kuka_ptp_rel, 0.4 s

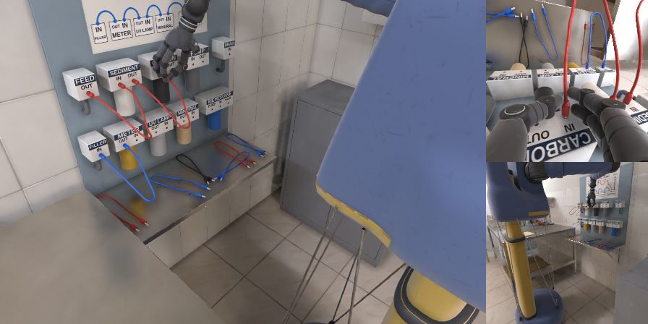R joints 94 24 -92 93 -64 -3 66, 880 82 1217, 25 36 -90, -10 93 35, 8, tips 0 -17 177, 15 9 179, -15 17 178. Torso joints 896. Base. Camera -124 678 1644, 58 -58 -57, -69 -73 4

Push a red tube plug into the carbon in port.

GRIP(0.0)
SET_thumb({thumb_x 0.0, thumb_y 14.2, thumb_z -5.6})
SET_index({index_x 0.0, index_y -8.8, index_z -4.7})
SET_middle({middle_x 0.0, middle_y -11.4, middle_z -4.1})
